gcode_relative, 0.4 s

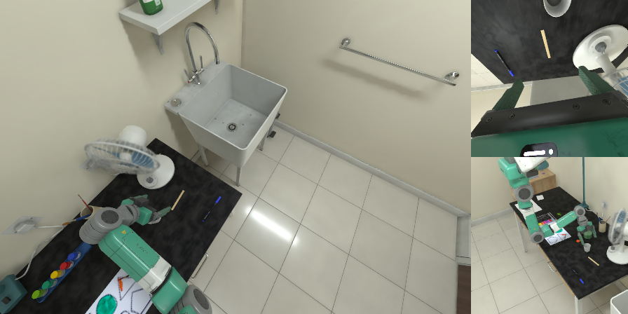R 153 371 186, 43 7 -90, -15 99 0, 110. Base. Camera 251 33 869, 35 23 -91, 55 -84 0

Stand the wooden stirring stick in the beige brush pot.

G91 G1 X0.7 Y-0.1 Z-13.0 A0.0 B0.0 C0.0 S70.0
M100 (base) -0.4 0.0 0.0
